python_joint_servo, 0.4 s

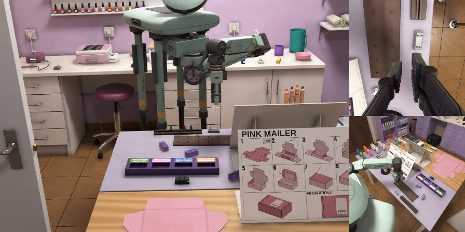R joints -55 112 64 127 58 96 45, 542 -88 176, 1 1 -100, -84 54 0, 14. Torso joints 600. Base. Camera 1973 -1147 830, -80 47 -38, 52 86 -4
arm.servo_j([-0.966, 1.951, 1.121, 2.212, 1.005, 1.680, 0.779])
arm.gripper.move(0.014)
torso.move(0.600)
base.move(0.000, 0.000, 0.000)

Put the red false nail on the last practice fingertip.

arm.servo_j([-0.773, 1.919, 1.157, 2.371, 1.038, 1.590, 0.465])
